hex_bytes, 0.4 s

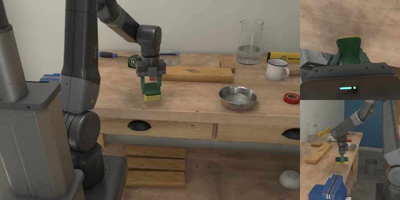R -7 573 1067, -1 100 0, 98 0 20, 52. Camera 631, -1 50 86, 100 2 0

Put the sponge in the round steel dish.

6BFC9970B800800800894
